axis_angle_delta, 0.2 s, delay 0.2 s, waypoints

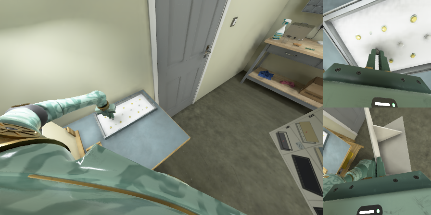R 324 -463 457, 39 19 -90, 26 -96 -9, 3. L 359 532 27, 3 1 -100, 49 -87 0, 11. Base. Head 22 51. Camera 88 28 679, 58 24 -78, 37 -93 0

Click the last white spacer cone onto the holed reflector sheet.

right position: -0.1 -0.1 0.1; rotation: -0.72 -0.69 -0.02 0.1; gripper: 0.0
left position: -0.1 0.1 -0.2; rotation: 0.84 -0.53 0.10 0.4; gripper: 0.0
base: 0.0 0.0 0.0
